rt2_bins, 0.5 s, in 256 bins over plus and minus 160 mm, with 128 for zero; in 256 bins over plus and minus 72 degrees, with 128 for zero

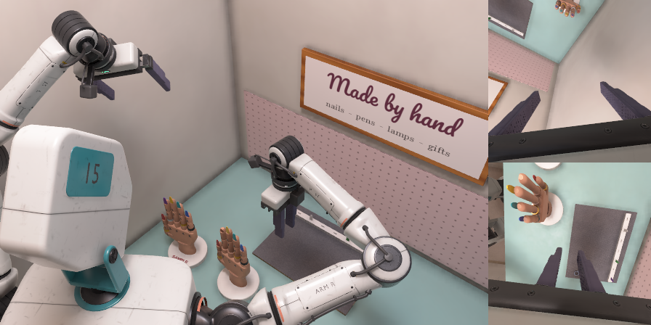R 378 -330 1035, 0 1 -100, 81 -59 0, 33. L 495 15 1379, 56 -10 -82, -5 99 -15, 128. Base. Camera -338 -342 1930, 73 11 -68, 9 -99 -6

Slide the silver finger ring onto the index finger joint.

0 107 44 64 128 128 128 190 128 128 128 128 128 128 0 128 128 128
